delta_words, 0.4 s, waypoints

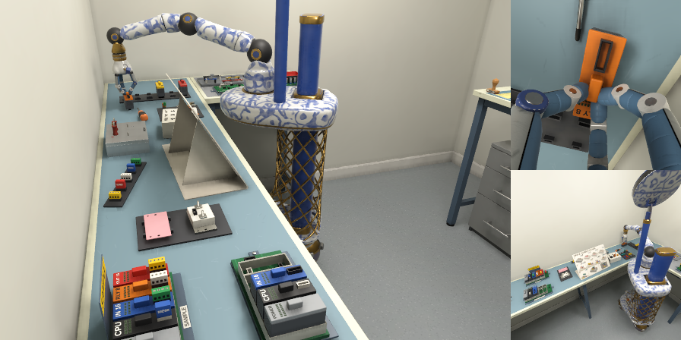R -603 504 1809, 4 100 0, -99 4 -9, 6, tips 0 -15 146, 7 6 143, -5 7 144. Base. Camera 578, 0 45 89, 100 0 0

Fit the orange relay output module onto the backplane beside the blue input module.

R right 1 up 63 near 2 tipleft 1 close 1t500520488i484487487m516482485 B500500500
